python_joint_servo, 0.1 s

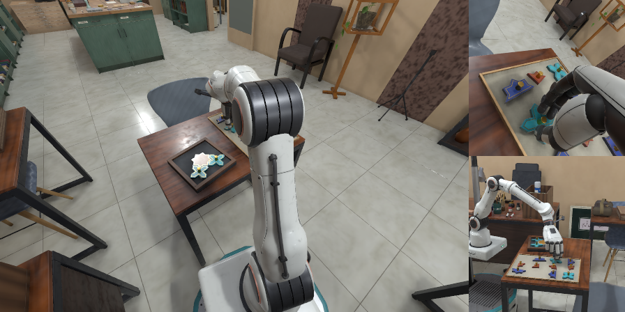R joints 6 24 91 -49 49 51, 732 -147 46, 0 0 -100, 67 -74 0, 21, tips 21 45 177, 34 87 178, 9 88 178, -14 57 93, -30 55 84. Torso joints 295. Base. Camera 16 126 612, 64 -26 -73, -37 -93 0
arm.servo_j([0.112, 0.419, 1.580, -0.854, 0.852, 0.887])
arm.gripper.move(0.021)
arm.move_thumb(0.021, 0.045, 0.177)
arm.move_index(0.034, 0.087, 0.178)
arm.move_middle(0.009, 0.088, 0.178)
arm.move_ring(-0.014, 0.057, 0.093)
arm.move_little(-0.030, 0.055, 0.084)
torso.move(0.295)
base.move(0.000, 0.000, 0.000)

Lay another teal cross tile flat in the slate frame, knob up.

arm.servo_j([0.111, 0.421, 1.584, -0.857, 0.846, 0.895])
